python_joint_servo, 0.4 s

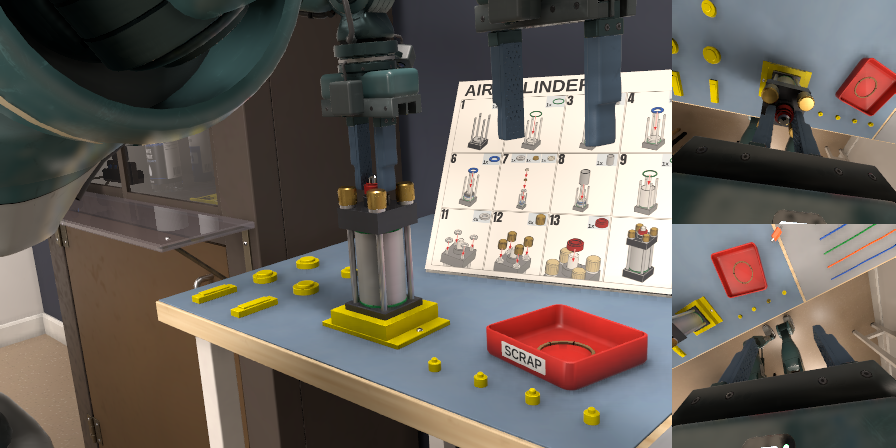R joints 126 62 -113 124 -72 89 -108, 361 -248 251, 1 0 -100, -23 -97 0, 78. L joints 103 18 -103 94 -79 80 -106, 449 30 177, 1 0 -100, 0 -100 0, 25. Torso joints 417. Base. Camera -113 -530 310, 65 73 -22, 73 -68 -8
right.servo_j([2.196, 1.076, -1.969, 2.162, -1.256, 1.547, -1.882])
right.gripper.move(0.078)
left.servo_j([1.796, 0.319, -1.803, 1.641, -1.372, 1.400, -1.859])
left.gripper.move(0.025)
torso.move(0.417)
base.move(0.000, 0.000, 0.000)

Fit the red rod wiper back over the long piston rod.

right.servo_j([2.195, 1.076, -1.969, 2.161, -1.256, 1.547, -1.883])
left.servo_j([1.786, 0.317, -1.809, 1.640, -1.381, 1.391, -1.856])
left.gripper.move(0.014)
